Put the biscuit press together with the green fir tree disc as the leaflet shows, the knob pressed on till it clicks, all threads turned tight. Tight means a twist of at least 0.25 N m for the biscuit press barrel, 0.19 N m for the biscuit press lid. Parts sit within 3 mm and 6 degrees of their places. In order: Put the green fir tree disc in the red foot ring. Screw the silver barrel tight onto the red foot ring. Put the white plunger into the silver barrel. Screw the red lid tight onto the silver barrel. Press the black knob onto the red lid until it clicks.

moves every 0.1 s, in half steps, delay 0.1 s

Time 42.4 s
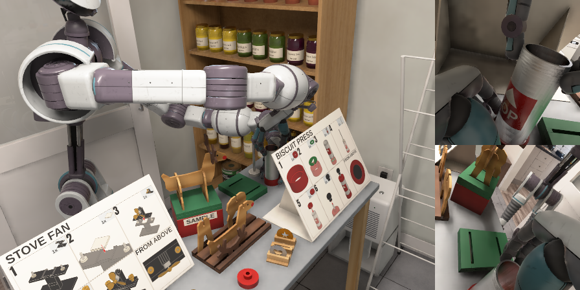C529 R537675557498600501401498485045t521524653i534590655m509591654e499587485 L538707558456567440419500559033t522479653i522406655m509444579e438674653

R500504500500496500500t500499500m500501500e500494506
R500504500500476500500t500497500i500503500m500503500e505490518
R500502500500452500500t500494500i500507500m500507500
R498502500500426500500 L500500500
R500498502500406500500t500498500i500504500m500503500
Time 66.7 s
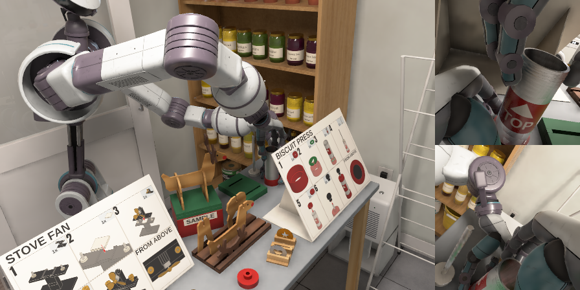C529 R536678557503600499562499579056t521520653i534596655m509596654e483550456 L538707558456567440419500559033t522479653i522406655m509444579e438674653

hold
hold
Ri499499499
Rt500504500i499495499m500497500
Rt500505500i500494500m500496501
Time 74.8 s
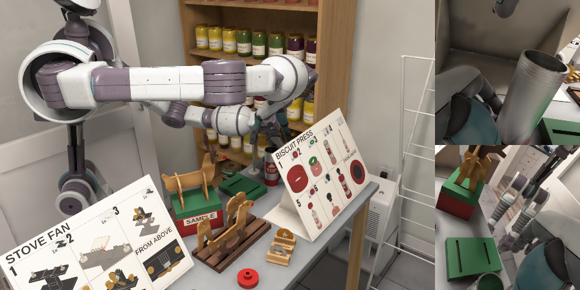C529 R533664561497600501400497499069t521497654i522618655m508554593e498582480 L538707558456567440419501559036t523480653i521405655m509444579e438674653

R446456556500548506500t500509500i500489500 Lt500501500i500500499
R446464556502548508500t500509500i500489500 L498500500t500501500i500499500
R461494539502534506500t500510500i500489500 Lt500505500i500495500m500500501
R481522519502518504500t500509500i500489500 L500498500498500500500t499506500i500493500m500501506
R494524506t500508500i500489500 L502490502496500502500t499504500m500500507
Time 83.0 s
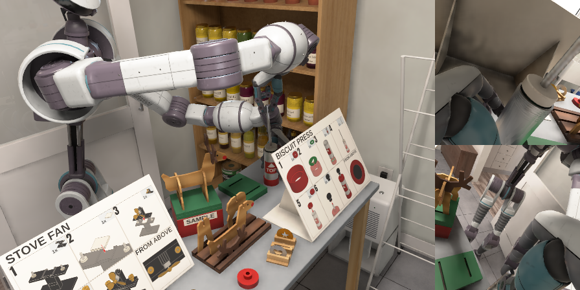C529 R534635559500600500401500511000t522547653i526570655m509556578e495569475 L537695559450553432420500560026t521472653i522408654m509444578e439673653

R498506500
R496504500
R496504500
R498504500
R500504500
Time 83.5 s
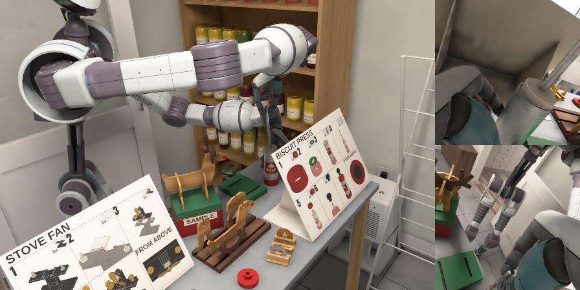C529 R533636559500600500401500511000t522547653i526570655m509556578e495569474 L537695559450553432420500560026t521472653i522408654m509444578e439673653

hold
hold
hold
R502516500502500502500e502502502
R504534498t508528488
R506552496502500504500
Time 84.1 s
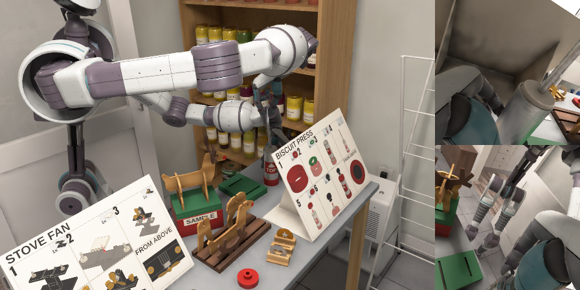C529 R533639559499600501401499511000t522547653i526570655m509556578e495571475 L537695559450553432420500560026t521472653i522408654m509444578e439673653

R510558496502500504500
R510564494504500506500
R510562494504500506500
R508564494502500504500
R508562496502500504500
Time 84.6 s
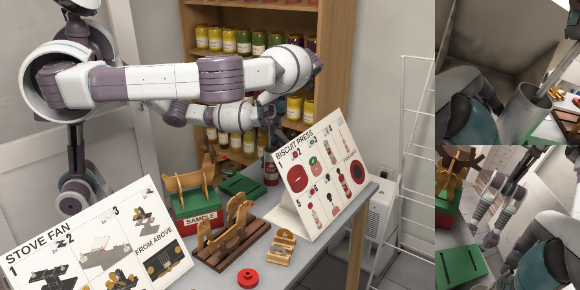C529 R536656558494600503401494511000t524547653i526571655m509556578e497582477 L537695559450553432420500560026t521472653i522408654m509444578e439673653

R506552498502500504500
R506538498502500502500t505527489
R502526498
R500518500
hold
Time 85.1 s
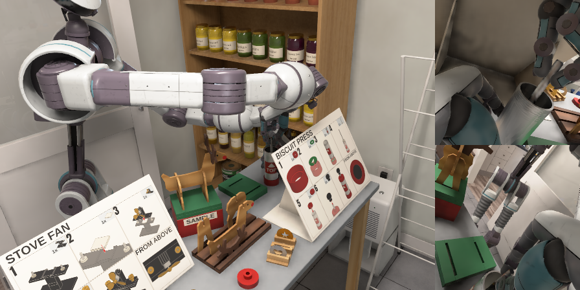C529 R537667557491600505401491511000t524547653i526571655m509556578e497587478 L537695559450553432420500560026t521472653i522408654m509444578e439673653

hold
hold
R500502498t504521492i502480492
Rt501507498i500493498
Rt500499500i501500500
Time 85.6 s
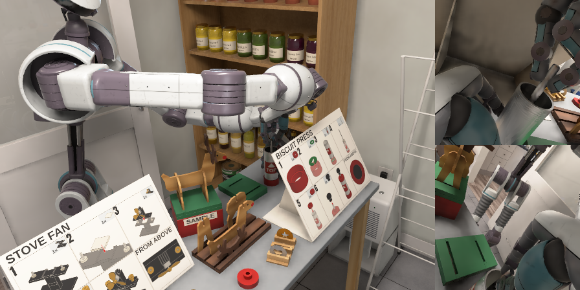C529 R537668557492600505401491511000t523547653i524571655m509556578e497588478 L537695559450553432420500560026t521472653i522407654m509444578e439673653

Ri501500500
R500500500500502500500t501499500i501501500
R500498500
R500486500t501498500i500503500
R500474502t500492499i499507499m500499504
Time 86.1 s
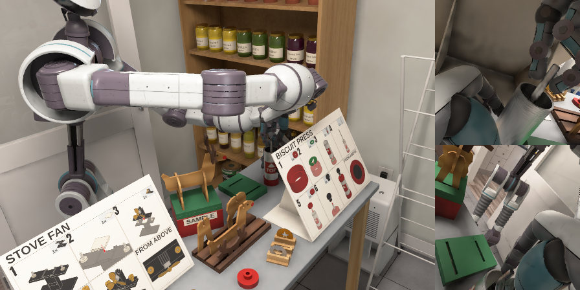C529 R537667557492600505401491512000t523545653i526573655m509556578e497588478 L537695559450553432420500560026t521472653i522408654m509444578e439673653

R500460502t499488499i498511499m500498508e498474498
R500456500t498487500i497512500m500498509e498472498
R500462500t498488500i497511500m500499509
R498476500t499489501i498510500m500500507
R500488500t500489500i499511500m500500503
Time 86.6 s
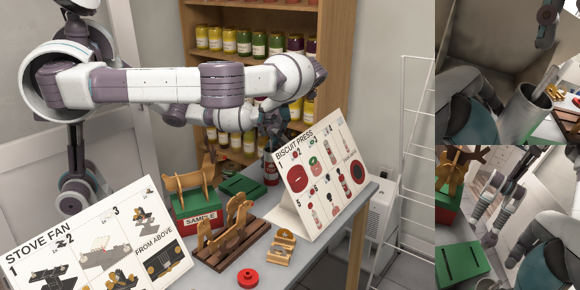C529 R537657557492600505401491512023t522528653i522589655m509554590e497582477 L537695559450553432420500560026t521472653i522408654m509444578e439673653

R502494500t500488500i499511500m500501502
Rt500488500i500511500
Rt500488500i500511500
Rt500488500i500512500m500500501
Ri500509500m500500501
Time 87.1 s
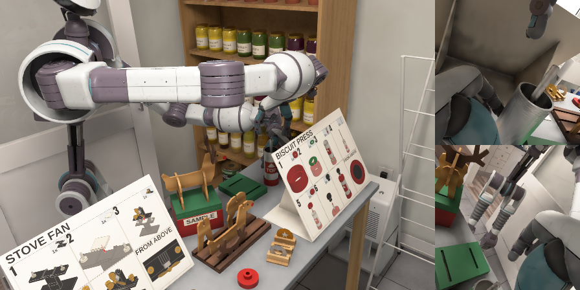C529 R537656557492600505401491512050t522510653i522607655m509554592e497582477 L537695559450553432420500560026t521472653i522408654m509444578e439673653

Rt500491500i503510500m499501514
Rt500487500i507510501m498513538
Rt500483500i510515500m499547557
Rt500485499i507509500m501572547
Ri506508498m502554523
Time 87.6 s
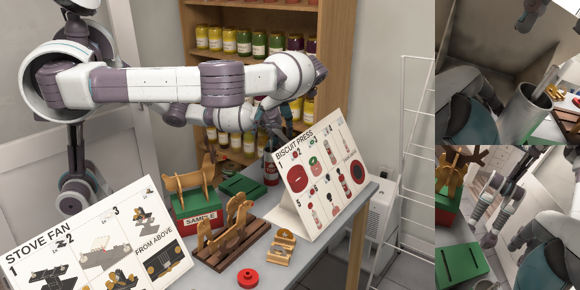C529 R537656557492600505401491512100t521489653i531626655m507594651e497582477 L537695559450553432420500560026t521472653i522408654m509444578e439673653

Rm502532502
Rm501513499
hold
Rm500505501
R500490500t500507501i500493501m500494500 Lt502483496i503517497
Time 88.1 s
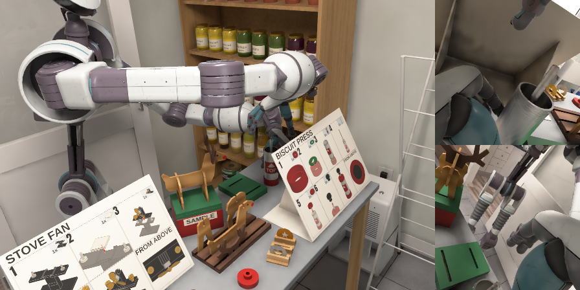C529 R537656557492600505401491512119t522486652i534629653m509630654e497582477 L537695559450553432420500560026t521472653i522408654m509444578e439673653

R500468500500498500500t500510501i500490501m500489500 Lt500497500i500503500
R498440496500494500500t500513501i500488501m500488500 Lt500501500i500499500
R496414484500492500500t500512500i500489500m500490500
R491404464498490498500t500511500i500489500m500490500 L498500500498500500500t500500499i500499500
R482416435498490498500t500511500i500489500m500489500e476450447
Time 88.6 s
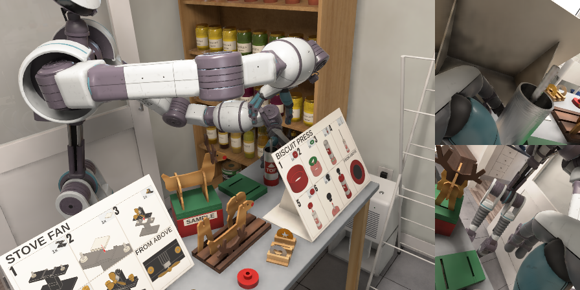C529 R536639553493600504400492506089t522504653i534612654m509614654e495573473 L537695559450553432420501560029t521475653i522405655m509444578e439673653

R473440409500490500500t500507500i500489500m500489500e468462427 L500500498t500503500i500497500
R471468391500490500500t500506500i500494500m500495500 L500500498500500498500t500511501i500492500m500501506
R470486383498490500500t500504500i500495500m500495500 L500500498500496498500i500490500m500502509
R468500381498490500500t500504500i500498500m500496500e451492411 L496502500500486500500t500508500i500494500m500502509
R468500383498490500500t500504500i500497500m500497500e448474420 L494500504500472500500i500499500m500500508
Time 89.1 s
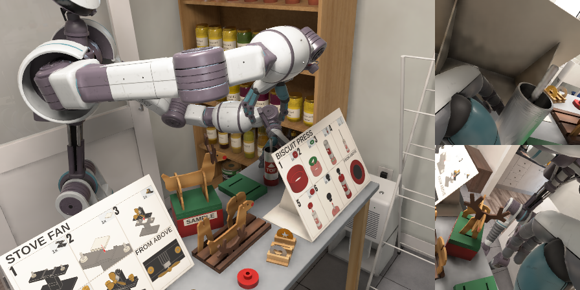C529 R529630528494600503400494498070t522512653i534602654m509604654e486568455 L537695558452553430418501558042t521484654i521396655m509446585e438674653

R466498385498490500500t499500500i500499500e444468426 L492498504500458500500i500503500m500499506
R464498385498492500500t500501500m500499500e440470428 L488500504500448500500
R466502381498492500500i500501500e438484428 L484502502500442500500
R468502379498490500500t500501500e436502428 L486500498500440500500m500500501
R470502379498490500500e436514430 L488498496500446500500
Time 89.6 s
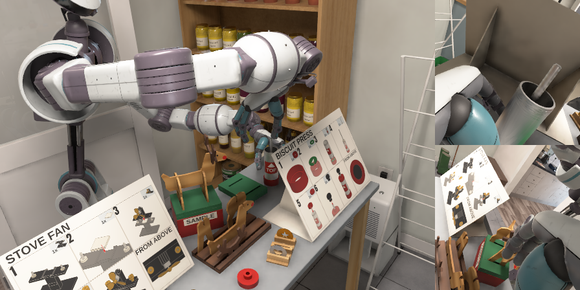C529 R521630496495600503401496489066t521514653i534601654m509601654e470562433 L536695560486553417401500517043t521485653i521398655m509446592e420682662

R470502381498492500500e432508434 L490498496500454500500
R468504381496492500500e432490444 L494502498500466500500
R468502383496490498500e431474452 L498498498500480498500
R468510385498490498500e431476456 L498500498500490500500
R469526387498490500500e435494458
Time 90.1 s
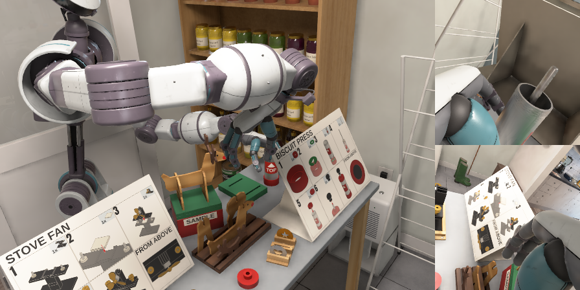C529 R512630464497600502402497481066t521515653i534601654m509601654e451561416 L536694559512553416401500486043t521485653i521399655m509446593e404692655

R473546393496488500500e443520460 L502502500500500500500
R477570409496488498500e453532465
R482596431496488498500
R489608454498488498500
R491618476498490498500
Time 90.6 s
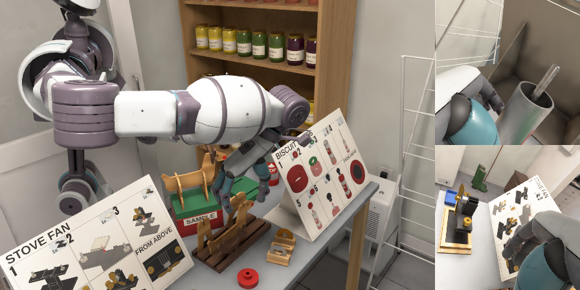C529 R506648440498600501404498471066t521515653i534601654m509601654e437566406 L536695559513553416401500485043t521485653i521399655m509446593e403693654

R496622490498490498500e520522507
R498622496498490496500e528516513
R500620498498490496500e535520517
R498616500500492498500e537524519
R500604500500494498500e533528517
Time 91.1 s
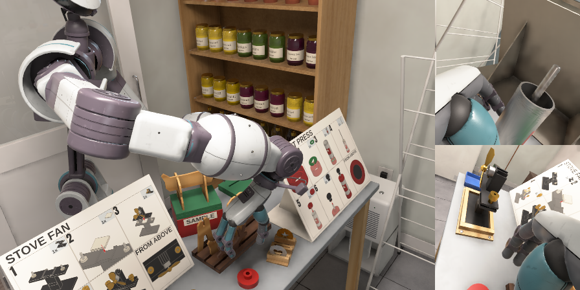C529 R505684438499600500408499461066t521515653i534601654m509601654e445574409 L536695559513553416401500485043t521485653i521399655m509446593e403693654

R500580498e520534509
R498554500500498498500e506528502
R498524500e498516498
hold
hold
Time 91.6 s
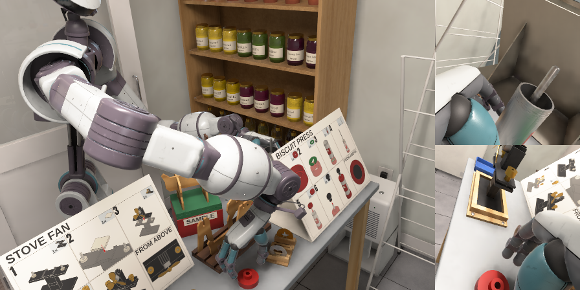C529 R505696438499600500408499460066t521515653i534601654m509601654e448580411 L536695559513553416401500485043t521485653i521399655m509446593e403693654

hold
R504518500e502514500 L498500500t500497500i500503500
R506534498e508528504 L496498500t500495500i500505500
R504538498e504534502 Lt500495500i500505500
R504530500e500530500 Lt500496500i500505500
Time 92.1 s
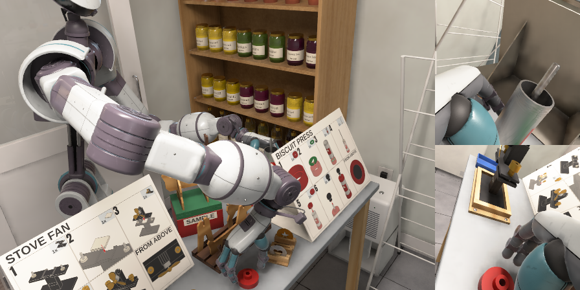C529 R506702438499600500408499460066t521515653i534601654m509601654e449585411 L535695559513553416401500485037t521482653i521402655m509446593e403693654

R498532500e500526500 Lt500496500i500505500
R498528500e500522500 Li500501500
R502514500500500498500 Lt500497500
R500504500 Lt500497500i500499500
Lt500496500i500499500
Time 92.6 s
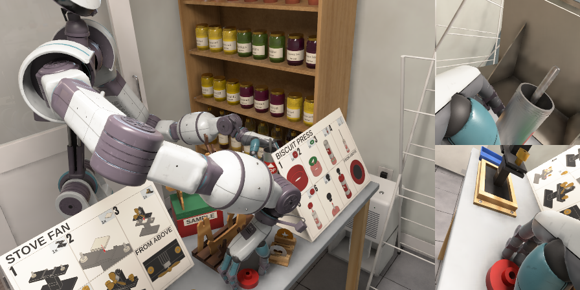C529 R506707438500600500408500460065t521515653i534601654m509601654e450589412 L535694559513553416401500485032t521478653i521405655m509446593e403693654

Rm500501500
Lt500496500
Rt500501500i500499500m500499500
Rt500505500i500495500m500495500 Li500504500
Lt501487498i502516498m500500497
Ri500495500 Lt502477495i503526495m500501496
Rt500504500i500495500m500496500 L500500500t502472492i504529493
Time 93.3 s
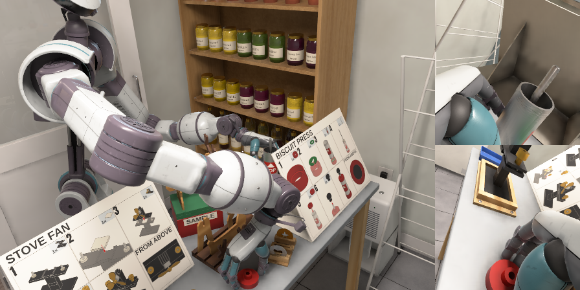C529 R506707438500600500408500460059t521517653i534597655m509596654e449589411 L535695559513553416401500485026t521473653i522407655m509446590e403693654

Rt500504500i500495500m500496500 Lt503470492i505529493m500500496
Rt500504500i500495500m500496500 Lm500500496
Rt500499500i500495500m500501500 Lm500500496
Ri500495500 Lm500500496
Rt500506500i500498500m500498500
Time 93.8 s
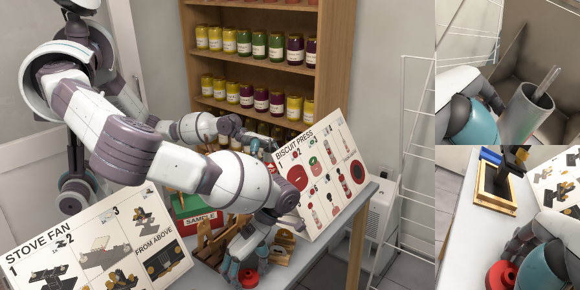C529 R506707438500600500408500460055t521518653i534593655m509594654e449589411 L535695559513553416401500485025t521472653i523407655m509446585e403693654

Rt501514499i499496499m500493499 Lm500500496
Rt501521497i499493498m500490498
Ri499492498m500492498 Lm500499497
Rt501520497i499491499m500491498
Rt501519497
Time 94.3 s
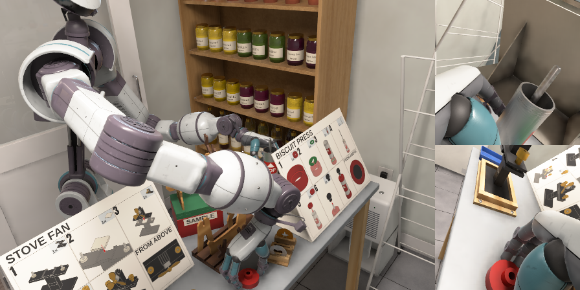C529 R506707438500600500408500460052t521520653i534592654m509593654e449589411 L535695559512553416401500485025t521472653i523407655m509446580e403693654

Lm500499499
hold
R500500500
R500480500
R500452500500496500500
R500418500500478500500
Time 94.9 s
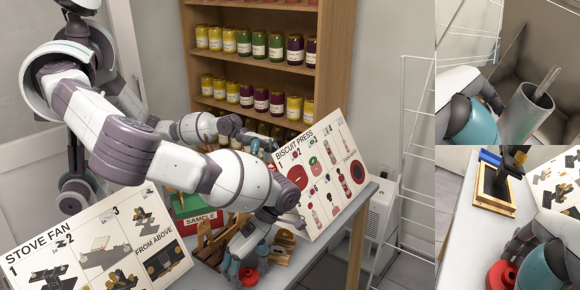C529 R506704438500600500409500460052t521520653i534592655m509593654e449589411 L535695559512553416401500485026t521472653i523407655m509444579e403693654

R498394500500460500500
R500382502500452500500
R500378502500448502500
R500378500500448502500
R500378500498448500500
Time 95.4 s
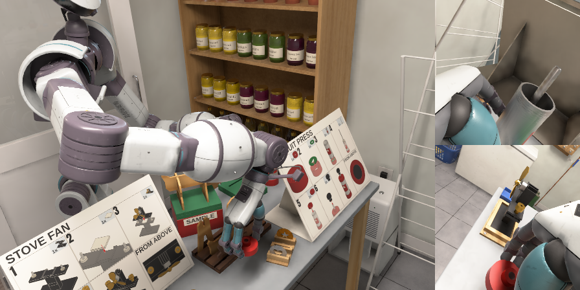C529 R506674438500600501431501427051t521520653i534592655m509593654e437583404 L535695559513553416401500485026t521472653i523407655m509444579e403693654

R500400504498454500500
R502424510498464502500 Lt505471492i503529493
R504438512500468502500e488484496
R506436516500466500500e484476494
R511422536500452500500e488476496
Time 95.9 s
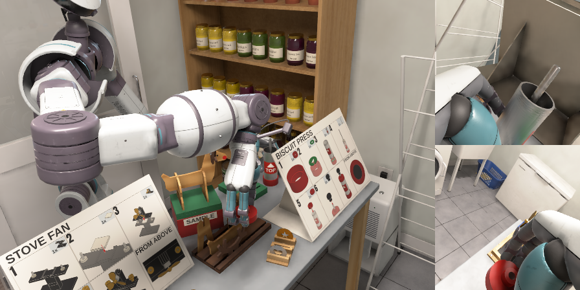C529 R507650440500600500463500407051t521520653i534592655m509593654e427579400 L535695559513553416401500485026t522472653i522407655m509444579e403693654

R514414560500438500500e498476502
R521426585500432500500
R527450605500432500500
R532474617500438500500
R534488621500442500500e559460534
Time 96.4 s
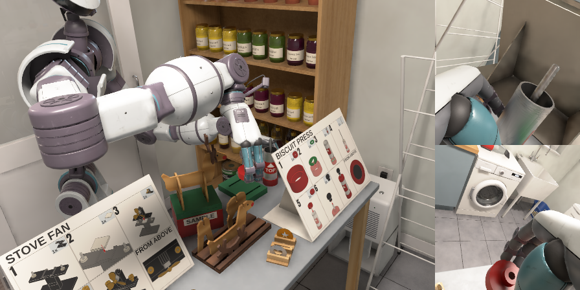C529 R512632461500600500521500402051t521520653i534592655m509593654e430572401 L535695559513553416401500485026t523472653i522407655m509444579e403693654

R532498621502446500500e561458540
R532500621502448498500t503518497e561464542
R530500621504448498500e559470544
R530502623504446500500e557470546
R532500621504446500500 Lt502471492
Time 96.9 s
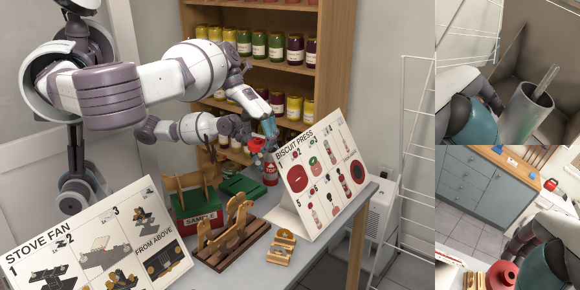C529 R520631494500600499566499425052t522520653i534593655m509593654e447561413 L535695559513553416401500485026t523472653i522407655m509444579e403693654

R534500621504448500500
R532504621504448500500
R532502623504446500500e552482552
R534500621504446498500e550482557
R534502621504448498500t500518497i499490498e550488559
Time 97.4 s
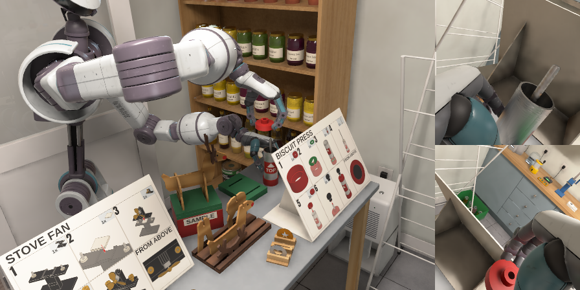C529 R530631530500600498596500472052t522520653i534593655m509593654e466554431 L535695559513553416401500485026t522472653i522407655m509444579e403693654

R532506621504446500500e548498557
R530514615504444500500e544506553
R523550587504442500500e533528529
R516588554504442500500e522552505
R507596522506454500500e510558490
